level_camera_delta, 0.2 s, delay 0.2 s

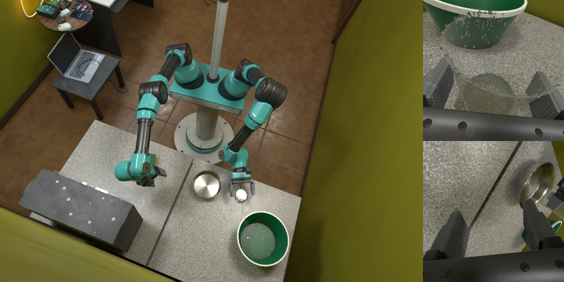R -148 1280 446, 58 80 13, 69 -57 44, 70. L 264 1338 399, 10 20 -97, -99 0 -11, 94. Camera 1408, 7 89 45, 100 -8 0

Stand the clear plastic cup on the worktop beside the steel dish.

R500500500 L499498512500500500500
